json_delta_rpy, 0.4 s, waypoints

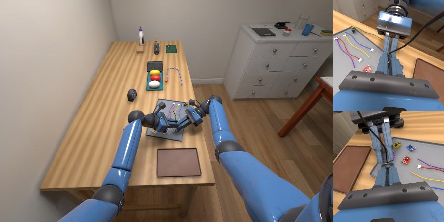R 621 -176 42, -14 84 -53, 99 16 0, 11. L 618 -157 72, 16 -83 -53, -98 -19 0, 13. Camera 110 -15 707, 69 -13 -72, -18 -98 0

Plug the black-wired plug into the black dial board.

{"right": {"position": {"x": -0.2, "y": 0.0, "z": 0.0}, "grip": 0.00}, "left": {"position": {"x": -1.1, "y": 1.6, "z": -5.2}, "rotation": {"roll": -1.0, "pitch": -0.5, "yaw": 0.0}, "grip": 0.07}}
